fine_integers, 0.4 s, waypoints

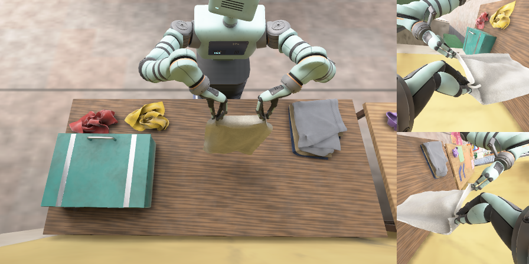R 586 -83 481, 53 0 -85, 2 100 2, 0, tips 12 33 106, 18 45 106, 5 46 107. L 586 79 482, 57 -1 -82, -5 100 -4, 0, tips 13 -30 105, 18 -42 105, 4 -44 106. Base. Camera 872 -131 1135, -33 -1 -94, -1 100 -1
58615,-8262,48122,373,25878,159,32,1241,3293,10608,1778,4525,10612,483,4645,10698,58564,7913,48225,-845,25352,-358,18,1257,-3031,10524,1760,-4249,10548,440,-4369,10595,0,0,0

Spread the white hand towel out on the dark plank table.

58618,-8210,48133,371,25873,144,0,1788,7342,8411,1557,2063,9291,405,3019,9783,58572,7975,48221,-855,25348,-366,0,1715,-6743,8439,1539,-1951,9260,414,-3038,9791,-2,-37,-1
